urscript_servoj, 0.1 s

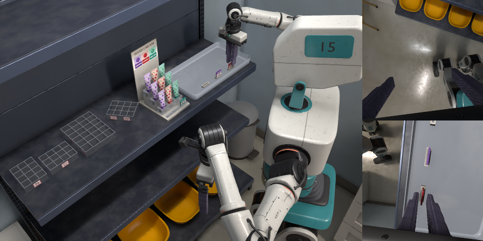R joints 136 77 -118 99 -78 105 -43, 394 -455 1046, 0 0 -100, 90 -44 0, 18. L joints 139 79 -98 127 -56 115 -124, 269 331 1106, 0 0 -100, 0 -100 0, 128. Torso joints 342. Base. Camera 94 974 2079, 27 -66 -70, -94 -33 -4
servoj([2.3681, 1.3412, -2.0580, 1.7199, -1.3581, 1.8390, -0.7482]) # right
rq_move(220) # right
servoj([2.4281, 1.3707, -1.7032, 2.2133, -0.9731, 2.0131, -2.1707]) # left
rq_move(0) # left
set_torso([0.342])
set_base([0.000, 0.000, 0.0000])

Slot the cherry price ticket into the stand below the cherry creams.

servoj([2.3494, 1.3530, -2.0624, 1.7357, -1.3696, 1.8163, -0.7455]) # right
set_base([0.000, 0.000, 0.0002])
